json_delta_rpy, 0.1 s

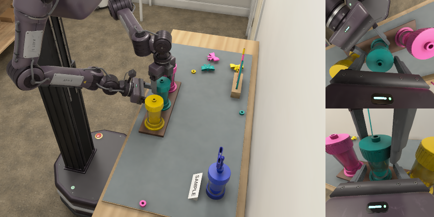R 356 -8 878, 88 31 -36, 34 -94 0, 78. L 368 -3 934, -1 0 -100, 46 89 0, 85. Base. Camera 614 -995 1823, -17 69 -71, 97 24 1

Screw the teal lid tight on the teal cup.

{"right": {"position": {"x": 2.4, "y": 0.7, "z": -1.2}, "rotation": {"roll": 0.1, "pitch": -0.2, "yaw": 0.0}, "grip": 0.43}, "left": {"position": {"x": -0.2, "y": 0.0, "z": -3.2}, "grip": 0.54}}
